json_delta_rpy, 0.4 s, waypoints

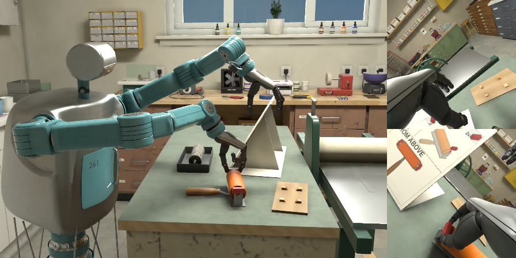R 590 136 61, 0 0 -100, 94 34 0, 17, tips 15 24 124, 15 67 125, 7 44 68. L 678 174 255, 0 0 -100, -95 -32 0, 68, tips 15 -5 125, 21 -88 126, 4 -88 126. Base. Camera 937 -1165 511, -34 91 -23, 94 35 -1

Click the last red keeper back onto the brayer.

{"right": {"position": {"x": 0.0, "y": -0.2, "z": 5.9}, "rotation": {"roll": 0.0, "pitch": -0.1, "yaw": 0.0}, "grip": 0.02, "thumb": {"thumb_x": 1.1, "thumb_y": 14.5, "thumb_z": -3.0}, "index": {"index_x": 2.1, "index_y": -14.8, "index_z": -4.0}, "middle": {"middle_x": 0.0, "middle_y": 0.0, "middle_z": -3.9}}, "left": {"position": {"x": -0.2, "y": -0.1, "z": 0.1}, "thumb": {"thumb_x": 0.3, "thumb_y": 0.1, "thumb_z": 0.1}, "index": {"index_x": 0.0, "index_y": 0.1, "index_z": 0.0}, "middle": {"middle_x": 0.0, "middle_y": -0.2, "middle_z": 0.0}}}
